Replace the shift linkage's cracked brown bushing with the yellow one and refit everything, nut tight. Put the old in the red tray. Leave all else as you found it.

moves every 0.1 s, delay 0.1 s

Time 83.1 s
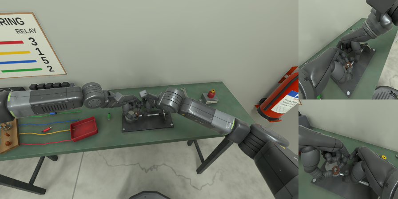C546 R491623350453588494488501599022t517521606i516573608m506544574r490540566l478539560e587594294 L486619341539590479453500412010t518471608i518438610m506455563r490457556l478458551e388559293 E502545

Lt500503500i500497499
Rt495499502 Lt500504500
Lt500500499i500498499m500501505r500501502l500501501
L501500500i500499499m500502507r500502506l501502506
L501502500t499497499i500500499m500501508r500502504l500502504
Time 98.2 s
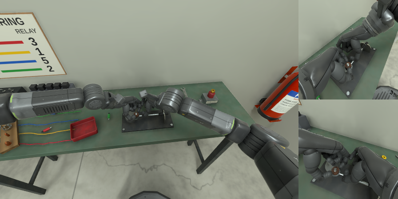C546 R491623351453588494488501599022t518521606i516573608m506544574r490540566l478539560e587594294 L486621341539590479453500412012t518473607i517434608m506457573r490460565l479462558e388560293 E502545

Rt495499501 Ll500499501
hold
Lt499499500
hold
Li501505500
R500511498 Lt500500499
Lt500500499i500505500
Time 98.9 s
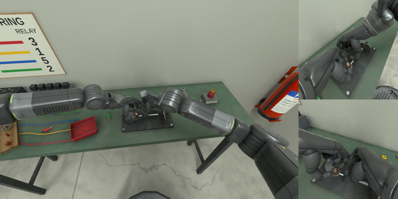C546 R491623351453588494488501599022t518521605i516573608m506544574r490540566l478539560e587594294 L486621341539590479453499412011t517472607i518435608m506457574r490460566l478461559e388560293 E502545

Lt500497499i500502498
Lt501487496i502511494m500500498r500500498l500500499
Lt502479491i504518489m500500497r500500497l501500497
Lt503476487i505521486m500500497
Lm500500497r500500497
